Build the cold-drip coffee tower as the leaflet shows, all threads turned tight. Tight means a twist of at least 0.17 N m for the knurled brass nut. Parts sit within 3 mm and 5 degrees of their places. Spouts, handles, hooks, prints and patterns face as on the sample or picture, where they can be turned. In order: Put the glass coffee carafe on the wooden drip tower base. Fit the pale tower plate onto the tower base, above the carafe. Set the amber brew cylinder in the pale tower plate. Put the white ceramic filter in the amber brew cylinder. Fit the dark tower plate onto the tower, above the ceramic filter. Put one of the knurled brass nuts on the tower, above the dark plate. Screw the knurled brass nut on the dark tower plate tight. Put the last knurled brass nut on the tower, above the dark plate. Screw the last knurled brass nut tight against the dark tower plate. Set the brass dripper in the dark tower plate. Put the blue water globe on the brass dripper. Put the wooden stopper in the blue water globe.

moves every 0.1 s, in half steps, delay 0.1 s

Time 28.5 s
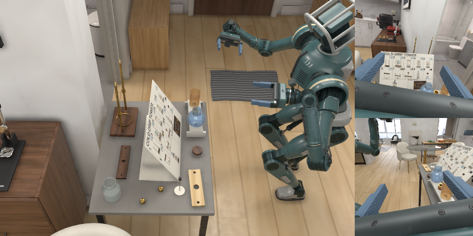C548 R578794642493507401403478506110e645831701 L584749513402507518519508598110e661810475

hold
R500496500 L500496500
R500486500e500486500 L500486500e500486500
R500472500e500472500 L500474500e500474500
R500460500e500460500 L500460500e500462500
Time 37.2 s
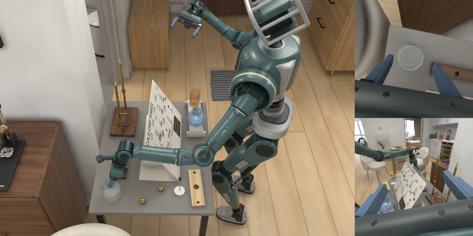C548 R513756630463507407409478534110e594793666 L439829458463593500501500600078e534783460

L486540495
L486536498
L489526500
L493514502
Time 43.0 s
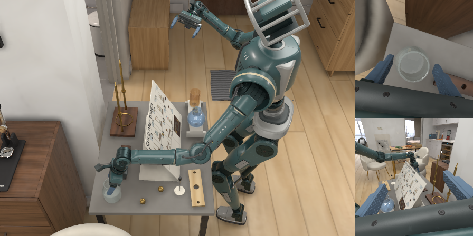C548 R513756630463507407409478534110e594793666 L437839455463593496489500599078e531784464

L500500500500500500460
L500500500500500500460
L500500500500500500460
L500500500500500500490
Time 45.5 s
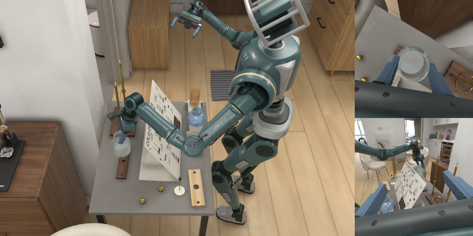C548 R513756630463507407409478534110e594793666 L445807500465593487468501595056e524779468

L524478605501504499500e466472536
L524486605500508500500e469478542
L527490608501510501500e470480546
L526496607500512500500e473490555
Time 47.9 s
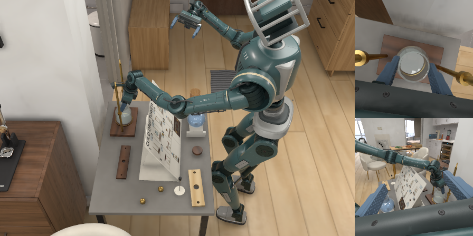C548 R513756630463507407409478534110e594793666 L437833568463593500499500600056e511774516

L500512500
L500506500
hold
hold
L500502500499500499518
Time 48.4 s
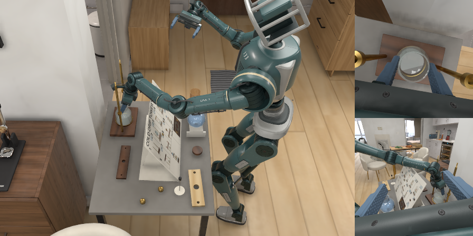C548 R513756630463507407409478534110e594793666 L437835568463593500499500600056e511775517

hold
hold
L500500500
hold
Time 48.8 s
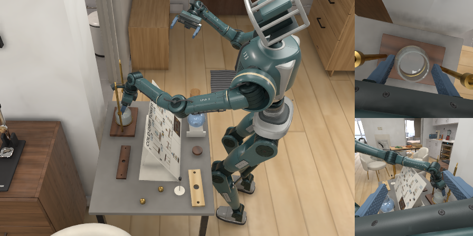C548 R513756630463507407409478534110e594793666 L437835568464593499500500600074e511774518

hold
L504490498
L510478498
L517458500
L525440499501502501500
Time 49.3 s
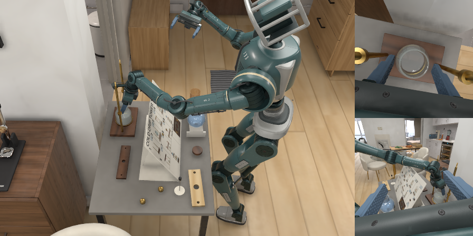C548 R513756630463507407409478534110e594793666 L439832568464593499500500600074e511774516

L535426495502506504500
L544422489503510506500
L548418485502516510500
L552418480503520514500
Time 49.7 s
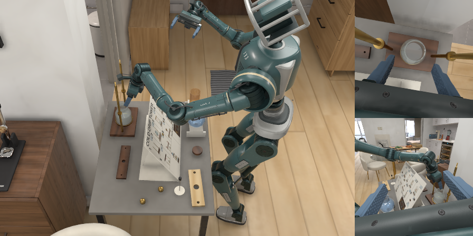C548 R513756630463507407409478534110e594793666 L446816567460592503505499600074e509772505

L557420474505524518500
L560424469505526518500
L559424467505528518500
L559426467505528518500
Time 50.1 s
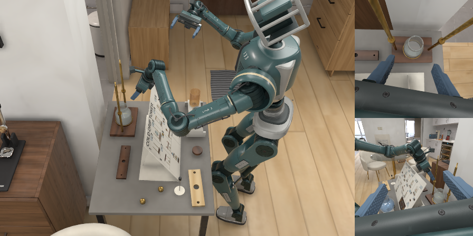C548 R513756630463507407409478534110e594793666 L458798561449585514523498597074e511770488

L552434472503526517500
L540446475503522514500
L526462484502514507500
L517478491502508504500
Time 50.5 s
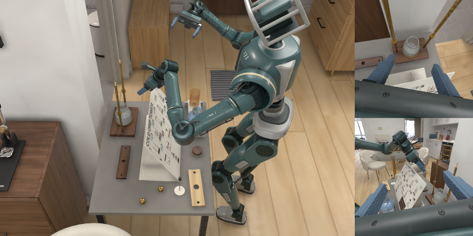C548 R513756630463507407409478534110e594793666 L468785555443578525539499592074e515766474

L508490497
L501496499500502500500
hold
hold
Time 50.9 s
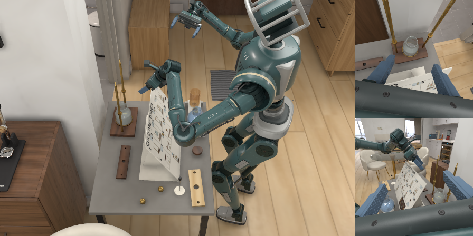C548 R513756630463507407409478534110e594793666 L469783555442577527542499591074e515765471

L500502500
B499499505
B498496513
B497493524
B496490533
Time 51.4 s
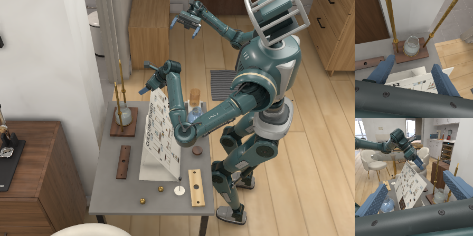C548 R512756629465507407408478533110e593793666 L470783553442577526540499592074e517765470

B495487542
B494484550
B493482559
B493480565
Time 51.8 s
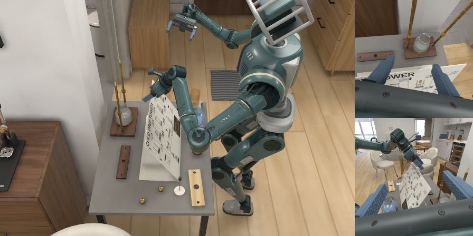C548 R508756621476507403405478522110e584793668 L475783540439577519529499596074e532765464

B492478570
B492477575
B491475580
B491475582
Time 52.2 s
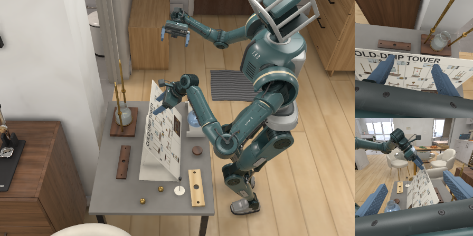C548 R503756606496507400403478502110e568793667 L486783520437577506509499600074e558765457

B491474582
B491474584
B491474583
B491476579
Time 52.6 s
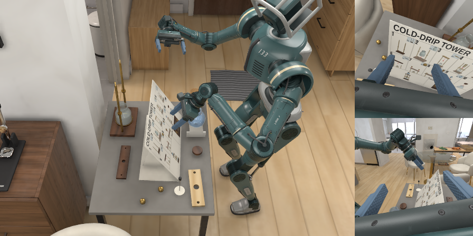C548 R501756587521507402405478478110e549793662 L506783500437577491485499599074e591765456

L500500500 B492477576
B492478572
B493480566
B493482560
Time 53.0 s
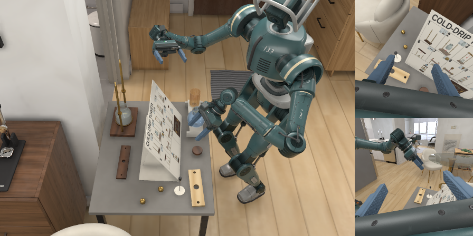C548 R504756569542507410412478458110e533793653 L528783485441577477463499593074e620765461

B494484552
B495487543
B496490534
B497492525
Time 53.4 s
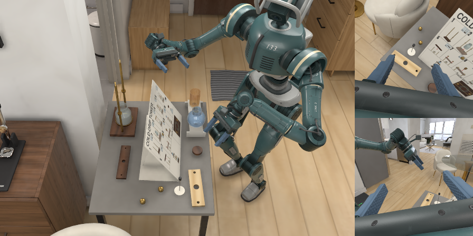C548 R508756557556507417420478444110e524793645 L545783479445577468449499586074e640765469

B498495515
hold
hold
R500502497500500500466 B500500500
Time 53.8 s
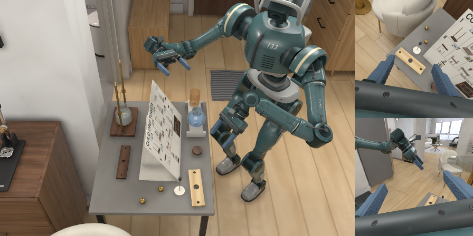C548 R509756554560507420423478440110e521793642 L550783477447577465444499583074e646765473

R501508493503502500500
R504516484506504500500
R509532467513510501500
R513548452517514502500
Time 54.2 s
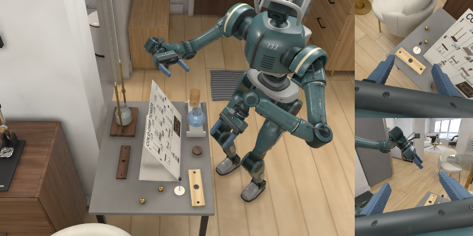C548 R509757552559509419422479441090e521794642 L550783477447577465444499583074e646765473

R517562439523518502500
R519574430527520503500
R521580426528520505500
R521580426527518503500
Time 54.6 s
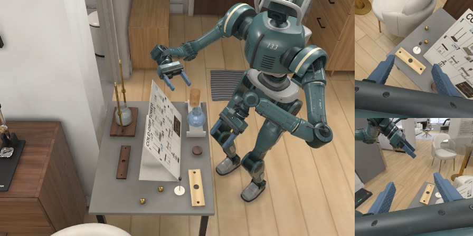C548 R513770540548523416416487448076e522795640 L550783477447577465444499583074e646765473

R519582427524514504500
R521586429524512504500e510508454
R519586430523510505500e513508449
R519586433523508505500e514506447
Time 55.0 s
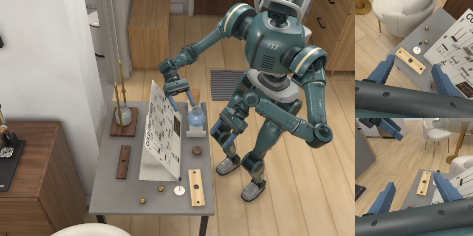C548 R517788524538540417411493456076e524796633 L550783477447577465444499583074e646765473

R519586436520508505500
R520590439520508505500
R521592443518512504500
R520594444520516502500
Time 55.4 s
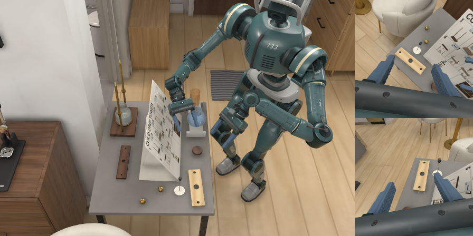C548 R521806510532554422408497460076e527797622 L550783477447577465444499583074e646765473

R520596450518518504500
R519598454518522504500
R520602458517526502500
R517600461516526504500
